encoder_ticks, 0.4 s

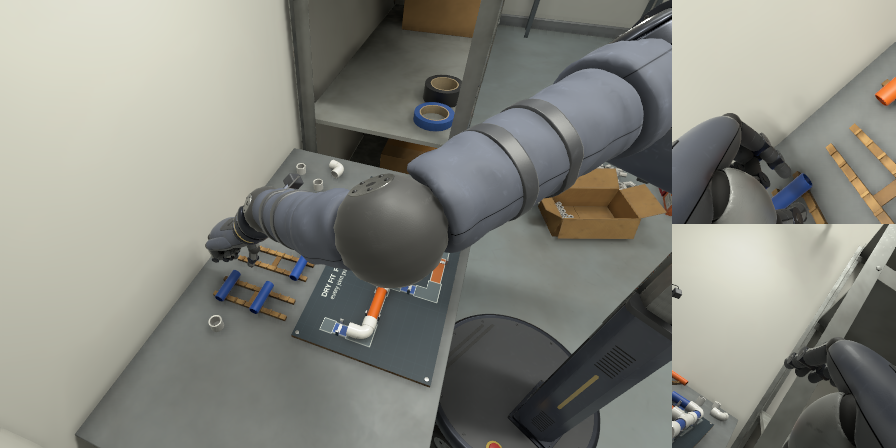R joints -47 39 -19 122 -4 33 13, 258 -102 152, 61 61 -50, 36 35 86, 96, tips 15 -12 123, 21 106 124, 4 106 125, -13 107 122, -28 104 102. L joints 35 83 -70 88 44 -29 61, 466 577 83, 0 1 -100, -91 -41 0, 14, tips 15 -26 124, 15 -67 125, 6 -43 75, -10 -40 66, -21 -39 59. Torso joints 841. Camera -36 718 700, 54 -41 -73, -61 -79 -1
1513,2491,1836,3432,2008,2425,2198,96,15,-12,123,21,106,124,4,106,125,-13,107,122,-28,104,102,2445,2987,1256,3044,2545,1722,2745,14,15,-26,124,15,-67,125,6,-43,75,-10,-40,66,-21,-39,59,841

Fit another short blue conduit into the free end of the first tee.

1513,2491,1836,3430,2008,2427,2198,96,15,-12,123,21,106,124,4,106,125,-13,107,122,-28,104,102,2440,2946,1274,2941,2593,1733,2719,14,15,-26,124,15,-67,125,6,-43,74,-10,-40,66,-21,-39,59,842
